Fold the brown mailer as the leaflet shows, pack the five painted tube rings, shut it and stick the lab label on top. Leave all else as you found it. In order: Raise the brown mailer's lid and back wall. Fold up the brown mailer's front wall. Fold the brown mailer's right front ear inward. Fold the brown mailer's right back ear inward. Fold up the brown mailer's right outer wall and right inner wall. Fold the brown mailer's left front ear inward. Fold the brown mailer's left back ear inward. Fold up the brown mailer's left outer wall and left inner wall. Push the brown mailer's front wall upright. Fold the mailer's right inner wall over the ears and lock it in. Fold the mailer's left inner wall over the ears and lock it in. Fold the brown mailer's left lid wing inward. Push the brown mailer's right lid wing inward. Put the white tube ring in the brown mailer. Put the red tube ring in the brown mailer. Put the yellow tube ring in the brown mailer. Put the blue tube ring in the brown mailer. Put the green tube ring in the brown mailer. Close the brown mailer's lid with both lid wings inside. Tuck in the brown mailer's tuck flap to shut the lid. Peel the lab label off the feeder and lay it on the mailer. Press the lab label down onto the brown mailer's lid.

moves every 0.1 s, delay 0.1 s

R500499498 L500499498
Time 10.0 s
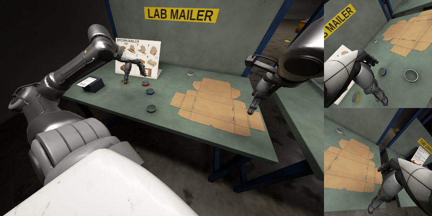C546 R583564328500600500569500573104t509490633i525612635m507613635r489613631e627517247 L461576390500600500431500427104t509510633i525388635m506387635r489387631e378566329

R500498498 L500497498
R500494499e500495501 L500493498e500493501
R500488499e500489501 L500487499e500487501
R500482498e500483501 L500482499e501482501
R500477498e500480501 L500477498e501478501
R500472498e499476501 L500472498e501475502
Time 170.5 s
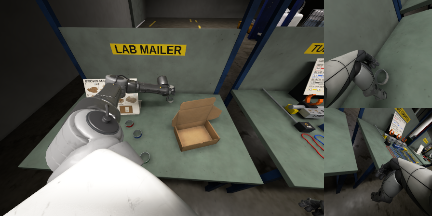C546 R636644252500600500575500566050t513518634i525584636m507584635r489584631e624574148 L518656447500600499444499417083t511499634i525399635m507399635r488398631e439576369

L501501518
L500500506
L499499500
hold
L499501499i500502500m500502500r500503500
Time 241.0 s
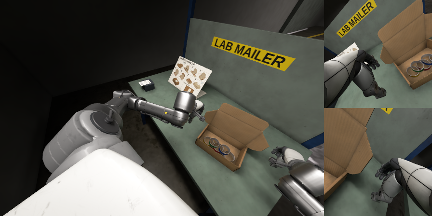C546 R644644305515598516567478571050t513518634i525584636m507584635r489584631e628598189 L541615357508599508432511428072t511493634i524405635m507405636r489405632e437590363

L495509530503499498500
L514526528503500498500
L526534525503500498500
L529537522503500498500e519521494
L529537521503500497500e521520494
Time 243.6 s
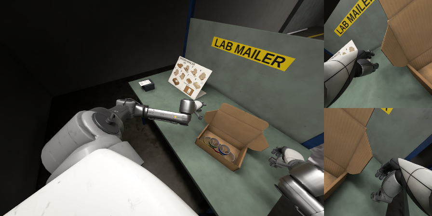C546 R644644305515598516567478571050t513518634i525584636m507584635r489584631e628598189 L560644383515597517433523429039t529403609i528352612m505342617r482351613e447605357

Lt502493492i501493493m500493493r499493493
hold
Rt500503500i500504500m500501500 Li500499499m500497497
Rt504523500i500517499m500514503r499505501 Li500501500
Rt509552492i502546488m499542500r498521501 Li500500499
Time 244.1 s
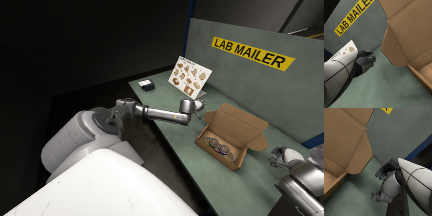C546 R644644305515598516567478571049t514524634i525590636m507588636r489585631e628598189 L560644383515597517433523429039t530396601i529347607m505334610r481344605e447605357

Rt514571475i503556477m498564487r496546493 Li500498497
Rt513561470i502544476m498561474r494559478
Rt509538473m499537476r494546476
Rt504515487i501510491m499515487r496523483
Rt502506494i501507493m500505495r498508492
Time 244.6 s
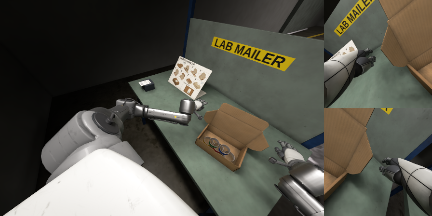C546 R644644305515598516567478571038t530601605i528649611m505662613r482652611e628598189 L560644383515597517433523429040t530396601i529345604m505334610r481344606e447605357

Rm500502498r500503496
R495499503 L504499496
R488499510 L512499489
R481499514 L516499483
R477500514e496508519 L513499479e516505498
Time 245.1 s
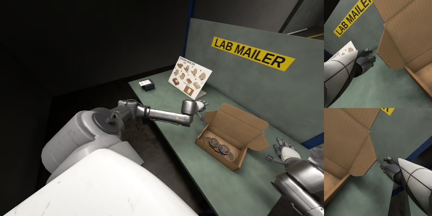C546 R640644308515598516567478571039t530605601i529655605m505665611r481656605e627600193 L565644380515597517433523429040t530396601i529345604m505334610r481344606e451607356

R476499510e495508516 L509499477
R476498506e495508513 L506499477
R476499505t500499501e494508512 L506499478t500499500
R477500507e494508514 L509499479
R479500510e494507517 L512500481
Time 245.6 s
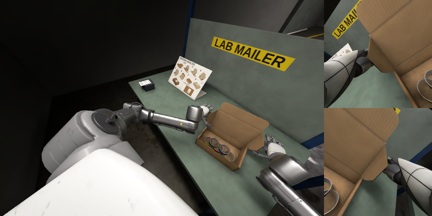C546 R628644313515597516567478571040t530604602i529655605m505665610r481657605e624605200 L569644369516597517433523429040t530396601i529345604m505334610r481344606e457610354

R482500512t500500499e494507518 L512501483
R483501508501500499500e494507513 L507501484
R484504500502500498500 L498503484502500499500
R482506492502500498500t500499502 L491506482503501498500t500501501
R479508488502499497500t499498503 L488508480503502498500
